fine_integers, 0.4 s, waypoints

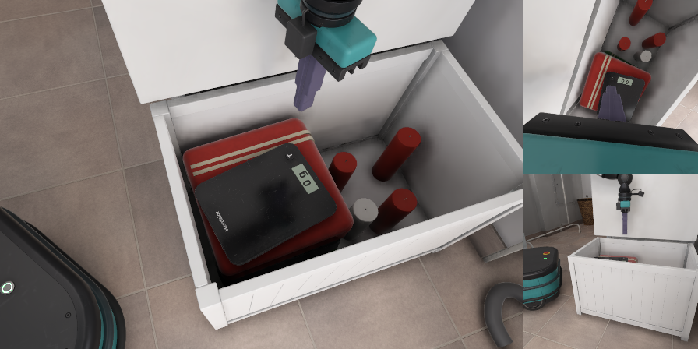R 686 -274 452, 0 0 -100, -33 -95 0, 0. Camera 342 -410 897, 40 22 -89, 59 -81 6
68558,-27387,45165,-30957,5198,-63,0

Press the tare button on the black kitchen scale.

68556,-27384,35638,-30957,5196,-62,0
